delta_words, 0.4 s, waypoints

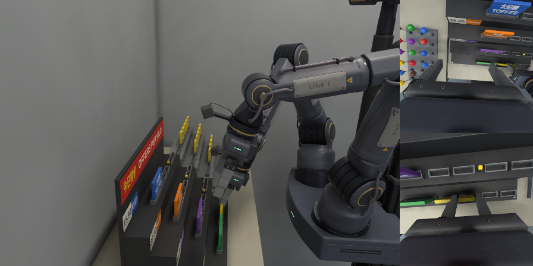R 83 546 922, -35 94 3, 9 0 100, 42. L 51 347 673, -34 94 3, 9 0 100, 107. Base. Camera 620, 1 33 94, 100 -2 0

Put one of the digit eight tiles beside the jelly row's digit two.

R right 18 up 50 away 26 L right 0 tipaway 0 B500500500
